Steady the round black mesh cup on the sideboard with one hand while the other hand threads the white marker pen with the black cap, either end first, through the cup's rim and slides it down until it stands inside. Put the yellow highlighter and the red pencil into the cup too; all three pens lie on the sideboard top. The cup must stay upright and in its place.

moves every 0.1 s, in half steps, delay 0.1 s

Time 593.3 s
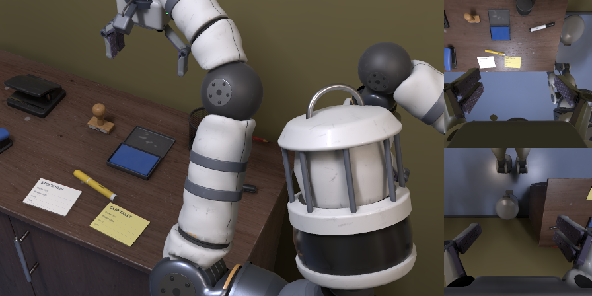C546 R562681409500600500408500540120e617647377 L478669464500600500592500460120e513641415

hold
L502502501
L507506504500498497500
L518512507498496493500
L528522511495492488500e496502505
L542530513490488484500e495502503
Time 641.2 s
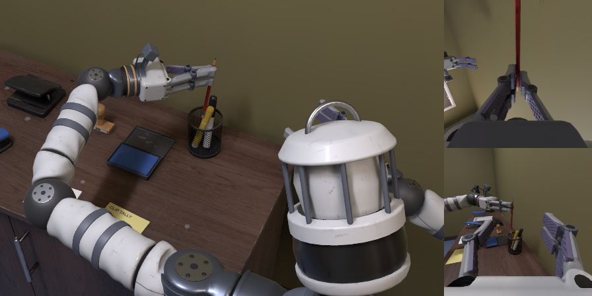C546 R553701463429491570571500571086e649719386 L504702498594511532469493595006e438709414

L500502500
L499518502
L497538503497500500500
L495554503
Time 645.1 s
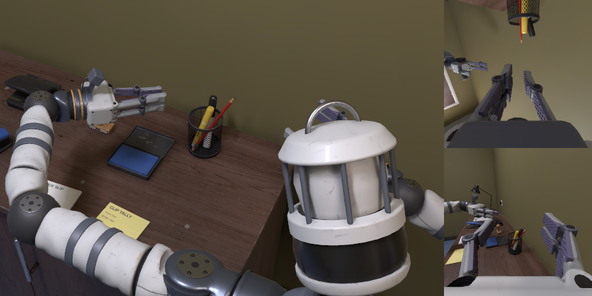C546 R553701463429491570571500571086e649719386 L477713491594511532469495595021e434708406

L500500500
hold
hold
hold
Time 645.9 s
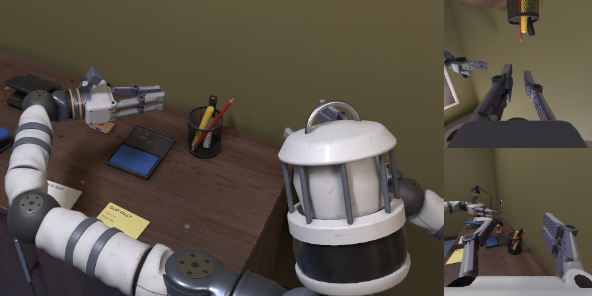C546 R553701463429491570571500571086e649719386 L477713491594511532469495595021e434708406

done
